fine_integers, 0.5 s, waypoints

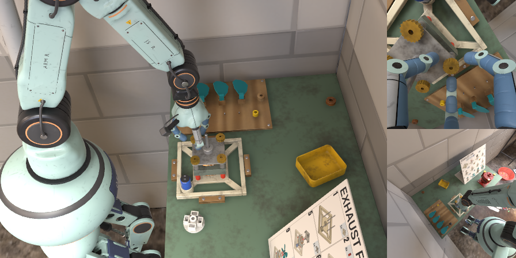R 313 -26 94, 1 0 -100, -7 100 0, 43, tips 0 -29 146, 26 15 146, -26 15 147. Base. Camera 215 -779 1035, 8 64 -77, 96 -25 -10
31321,-2621,9437,-1052,31289,-22,4290,0,-2907,14627,2561,1479,14647,-2566,1496,14658,0,0,0

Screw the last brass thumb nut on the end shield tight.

31326,-2622,9439,-1012,31288,-25,2772,0,-2135,14625,1830,1104,14648,-1828,1048,14660,3,7,2
